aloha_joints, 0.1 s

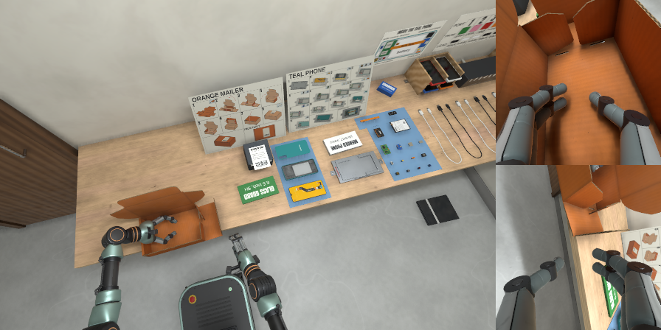R joints -45 20 117 43 -20 -14, 333 -241 64, 74 29 -60, 65 -11 75, 40, tips 0 -29 146, 12 28 146, -12 28 146. L joints 7 -8 75 39 -77 -21, 466 9 25, 10 -71 -69, -95 14 -27, 32, tips 0 24 145, 12 -24 147, -12 -25 147. Torso joints 864. Base. Camera 221 -301 1094, 39 -7 -92, -24 -97 -3
[0.122, -0.141, 1.301, 0.672, -1.348, -0.372, 0.25, 0.000, 0.024, 0.145, 0.012, -0.024, 0.147, -0.012, -0.025, 0.147, -0.790, 0.346, 2.036, 0.747, -0.357, -0.248, 0.32, 0.000, -0.029, 0.146, 0.012, 0.028, 0.146, -0.012, 0.028, 0.146, 0.864, 0.000, 0.000, 0.000]

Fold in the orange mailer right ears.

[0.119, -0.141, 1.275, 0.665, -1.316, -0.397, 0.33, 0.000, 0.034, 0.148, 0.012, -0.025, 0.146, -0.012, -0.024, 0.147, -0.785, 0.346, 2.036, 0.741, -0.362, -0.240, 0.32, 0.000, -0.029, 0.146, 0.012, 0.028, 0.146, -0.012, 0.029, 0.146, 0.863, 0.000, 0.000, 0.000]
